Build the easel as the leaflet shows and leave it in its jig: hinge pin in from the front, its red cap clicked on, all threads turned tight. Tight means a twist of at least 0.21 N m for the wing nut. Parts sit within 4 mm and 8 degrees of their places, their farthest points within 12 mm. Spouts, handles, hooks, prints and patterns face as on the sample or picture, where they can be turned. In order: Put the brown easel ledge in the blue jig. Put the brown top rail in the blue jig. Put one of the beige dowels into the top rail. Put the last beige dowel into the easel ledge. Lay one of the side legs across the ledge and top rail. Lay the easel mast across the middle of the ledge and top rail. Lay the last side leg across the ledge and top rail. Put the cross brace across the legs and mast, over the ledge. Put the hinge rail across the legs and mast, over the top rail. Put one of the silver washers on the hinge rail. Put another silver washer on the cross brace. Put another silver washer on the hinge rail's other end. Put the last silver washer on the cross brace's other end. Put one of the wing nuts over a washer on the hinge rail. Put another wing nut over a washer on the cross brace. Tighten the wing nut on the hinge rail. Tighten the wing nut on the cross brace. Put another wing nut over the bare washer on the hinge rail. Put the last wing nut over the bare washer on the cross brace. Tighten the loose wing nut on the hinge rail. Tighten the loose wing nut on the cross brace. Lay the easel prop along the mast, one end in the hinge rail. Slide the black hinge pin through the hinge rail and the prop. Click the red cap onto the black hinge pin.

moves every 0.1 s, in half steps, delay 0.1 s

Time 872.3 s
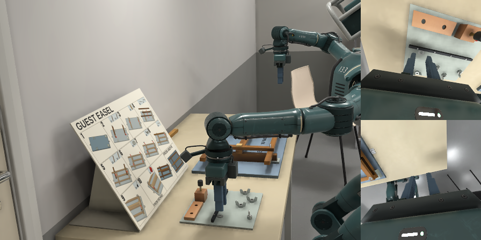C514 R609587725500600500531500595030e674550758 L521628504500600500530500595027e595572513

L500534500
L499524502
L500514500
hold
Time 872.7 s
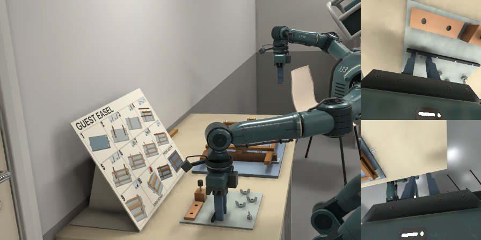C514 R609587726500600500531500595030e674550758 L520632504500600500530500595027e594573514

hold
L500504500500500500473
hold
hold
hold
